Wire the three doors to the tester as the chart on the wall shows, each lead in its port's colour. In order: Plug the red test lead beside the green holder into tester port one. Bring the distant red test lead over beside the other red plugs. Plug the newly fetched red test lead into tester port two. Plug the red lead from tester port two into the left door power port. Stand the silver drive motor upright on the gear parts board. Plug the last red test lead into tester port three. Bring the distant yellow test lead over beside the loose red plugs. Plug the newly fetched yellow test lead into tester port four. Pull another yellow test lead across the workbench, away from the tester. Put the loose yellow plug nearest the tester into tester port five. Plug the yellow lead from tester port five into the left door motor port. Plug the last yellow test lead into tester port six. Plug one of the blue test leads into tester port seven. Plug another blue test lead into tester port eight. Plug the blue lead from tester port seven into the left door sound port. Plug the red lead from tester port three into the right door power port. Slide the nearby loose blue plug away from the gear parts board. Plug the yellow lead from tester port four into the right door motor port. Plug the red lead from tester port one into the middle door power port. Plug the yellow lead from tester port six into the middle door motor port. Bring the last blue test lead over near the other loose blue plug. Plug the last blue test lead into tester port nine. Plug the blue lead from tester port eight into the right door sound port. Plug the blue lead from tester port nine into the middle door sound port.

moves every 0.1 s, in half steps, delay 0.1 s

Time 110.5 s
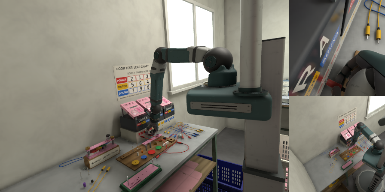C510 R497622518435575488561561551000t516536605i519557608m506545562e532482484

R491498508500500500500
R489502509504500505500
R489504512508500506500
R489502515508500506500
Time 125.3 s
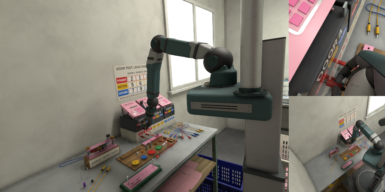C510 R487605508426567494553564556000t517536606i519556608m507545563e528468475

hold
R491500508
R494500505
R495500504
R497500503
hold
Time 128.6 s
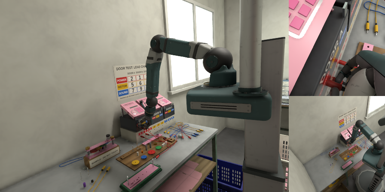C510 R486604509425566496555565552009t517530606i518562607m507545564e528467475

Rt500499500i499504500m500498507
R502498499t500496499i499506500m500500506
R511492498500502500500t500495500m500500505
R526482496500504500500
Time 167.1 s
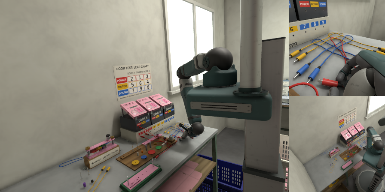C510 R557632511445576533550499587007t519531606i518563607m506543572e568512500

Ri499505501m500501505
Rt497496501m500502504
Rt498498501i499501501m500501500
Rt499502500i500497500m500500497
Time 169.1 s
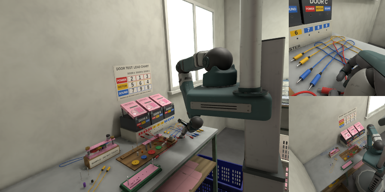C510 R557625510448581528546499589011t518529606i518566608m506544574e567503501

R500500500500500500500
hold
hold
R493510504501500502500i500499500
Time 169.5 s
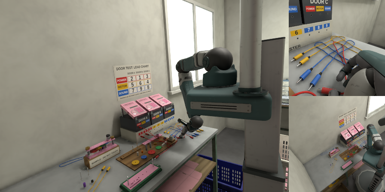C510 R557625510448581528546499589011t518529606i518566608m506544574e567503501

R487522506
R488530505501498502500
R494530502
R498522501
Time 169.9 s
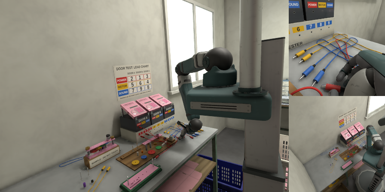C510 R555630511447580528545499589011t518529606i518565608m506544574e566508501

R500514500
R500506500
Rt500501500
Rt499501501
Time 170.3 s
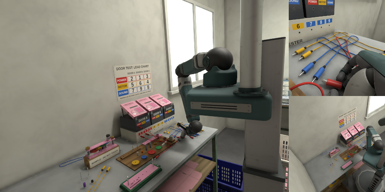C510 R555632511447580528545499589011t518529606i518565607m506544574e566509501

hold
Ri500499501
R500504500t499504500i500496500
Ri500495500
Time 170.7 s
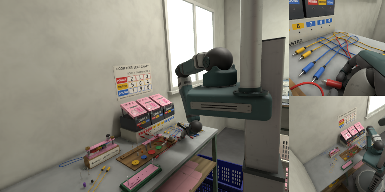C510 R555632511447580528545499589008t519531606i518563607m506544574e566509501

Rt499504500i500495500
Ri500496500
Ri500496501
Rt499497500i500498500
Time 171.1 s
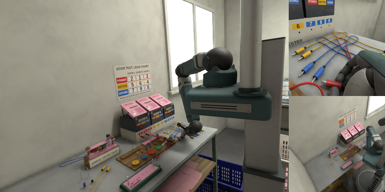C510 R555632511447580528545499589003t519533606i518559607m506544574e566509501

Rt499500499
Rt500503498i501496498m500500497
Rt500506498i501495498
Rm500500497
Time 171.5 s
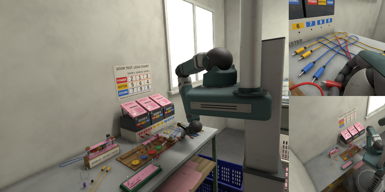C510 R555632511447580528545499589002t519534605i519557607m506544572e566510501

Rm500500497
Ri501495499m500500497
Rt500505499m500500497
Rm500500497
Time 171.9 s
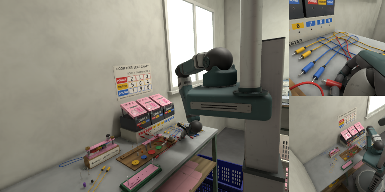C510 R555632511447580528545499589001t519534605i519557607m506544568e566509501

hold
Rt499506498i500494498m500500497
hold
Rm500500497
hold
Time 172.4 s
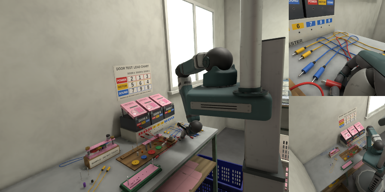C510 R555632511447580528545499589001t518535606i519557608m506544564e566509501

hold
R502496496t500507497i501493497m500501500
R505488488t501512494i502489494
R515488471500502500500
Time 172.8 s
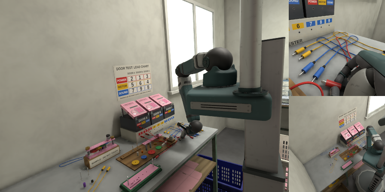C510 R555631510447580528545499589001t518535606i519556608m506545563e566509501

R524494455499502498500t501508496i502492496m500500499
R518498445498498494500t500506497i501494497
R506498439494490490500
R491500438493482485500
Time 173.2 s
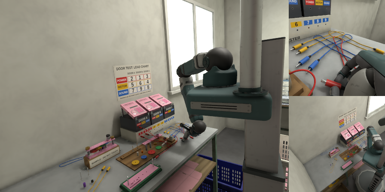C510 R559630499450583525543499590001t518535606i519556608m506545562e567511501

R485502447494480487500
R494506478500496500500
R506508510506514513500
R510512521506518516500
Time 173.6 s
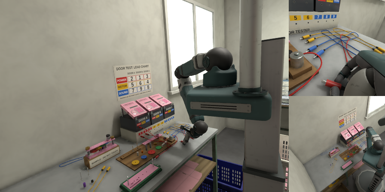C510 R558631495449583525542499591001t518535606i519556608m506545562e565513500

R508512512504512510500
R504508505
R501506502t500507497
Rt500509496i501493496
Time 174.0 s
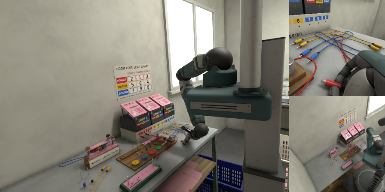C510 R559632496448581527545499589001t519534606i519556607m506545562e567516500

Rt501511495i502492495
Rt500509496i501493496
Rt500503499i500498499
Rt500499500i500501500
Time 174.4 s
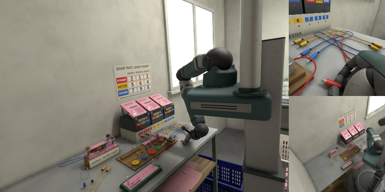C510 R559632496448581527545499589001t519534606i519556607m506545562e567516500

Rt500496500i500503500
Rt499495500i499505500
Ri499504501
Rt499496501
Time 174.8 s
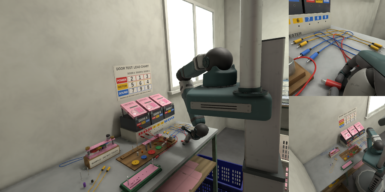C510 R559632496448581527545499589006t519531605i518559606m506545562e567516500

Ri499503502
hold
Rt499498501i499504502
hold
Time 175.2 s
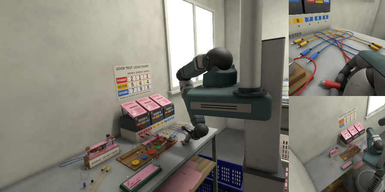C510 R559632496448581527545499589008t519529605i518560606m506545562e567516500

Rt498498501i499504502
hold
Rt498503501i500498502m500499512
R498506501501502504500
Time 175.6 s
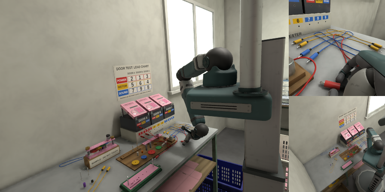C510 R559632496448581527545499589009t519529606i518561607m506544565e567516500

R496506501502504506500t499504501i501496501
Rt499504500i500496500
R497506503501500502500t499502500i499500500
Ri500498499
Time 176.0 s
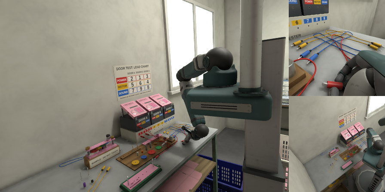C510 R558632496446579529547499588003t518533606i518558607m506543574e567517499

Rt500504498i501496498m500500497
Rt500505498i501494498
R498506501m500500497
Rm500500497
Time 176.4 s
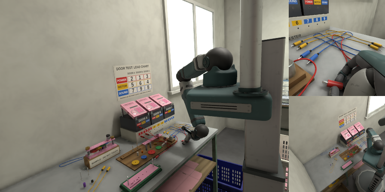C510 R558632496446579530547499588002t519534605i519557607m506544571e567517499

Rm500500497
hold
Rt499505498m500500497
hold
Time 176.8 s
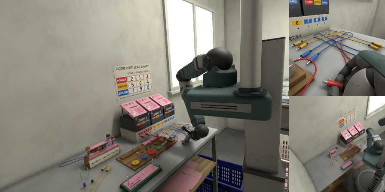C510 R558632496446579530547499588001t519534606i519557607m506544567e567517499

Rt499504499i500496499
Rt499500500i500501500m500500502
Rt499497501i499505501m500500505
Rt499496501i499506501m500500504
Rt498496501i499506501
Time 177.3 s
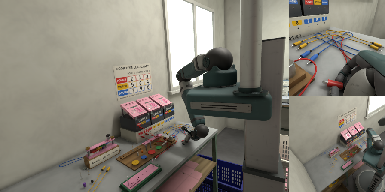C510 R558632496446579530547499588004t519533605i518560606m507544570e567517499

Rt498496502i499506502m500500503
R502506499t498496502i499506502m500500504
R503506497499500498500m499500505
R503506497t497496502i499504502m499500505
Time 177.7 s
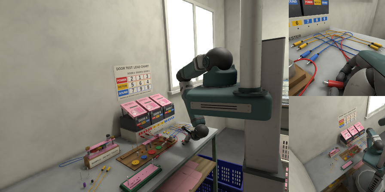C510 R558632496447579530547499588008t519531606i518564607m506543574e567517499

R505508496499500498500i499503502
Rt498500500i500500501m500501500
R500508497497500500500t498503499i500497499m501500497
Rt499505498i501494498
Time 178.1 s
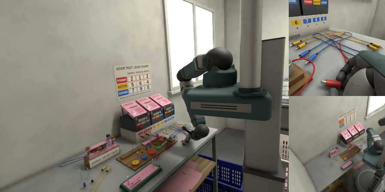C510 R559632496447580529547499588007t519532606i518564607m506543574e567517500

Rt499505498m500500497
Rt499503499i500497500m500500497
Rt499502500i500498500m500500497
Rm499500497
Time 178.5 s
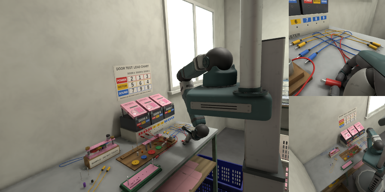C510 R559632496447580529547499588002t519535604i519560606m506544571e567517500

Rm499499497
hold
Ri500499500m500499498
Rm500499498
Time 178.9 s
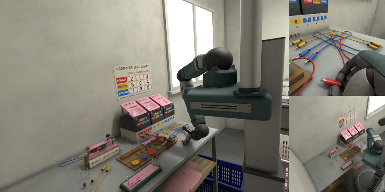C510 R559632496447580529547499588001t519535605i519560606m505543569e567517500

Rm500499498
hold
hold
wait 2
Rt499501501i500500501m501502507
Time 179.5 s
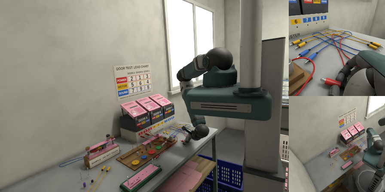C510 R559632496447580529547499588001t519535604i519560605m505542567e567517500

Rt499504499i500497500m501502504
Rt499507498i500494499m501502500
R500506500m500500497
Ri501494498m500500497
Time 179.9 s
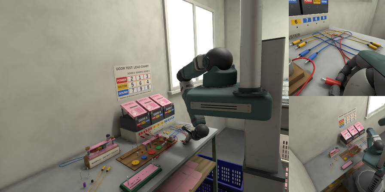C510 R559632496447580529547499588000t519537605i518559606m506543569e567517500

Rt500507497m500500497
Rm500500497
Rm500500497
hold
